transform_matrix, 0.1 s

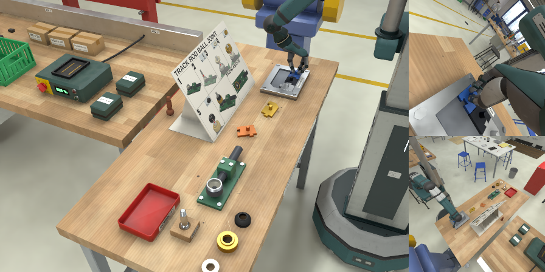R 22 483 40, -11 -5 -99, 24 -97 2, 5, tips 16 36 124, 24 54 126, 6 57 125. Base. Camera -1432 244 961, 67 32 -67, 40 -92 -4
matrix: 0.965 0.240 -0.106 0.022 0.236 -0.971 -0.045 0.483 -0.113 0.019 -0.993 0.040; gripper: 0.005; thumb: 0.016 0.036 0.124; index: 0.024 0.054 0.126; middle: 0.006 0.057 0.125
base: 0.000 0.000 0.000

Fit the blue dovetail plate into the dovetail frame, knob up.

matrix: 0.965 0.239 -0.106 0.023 0.236 -0.971 -0.046 0.483 -0.114 0.019 -0.993 0.040; gripper: 0.007; thumb: 0.016 0.034 0.124; index: 0.024 0.056 0.126; middle: 0.006 0.060 0.125
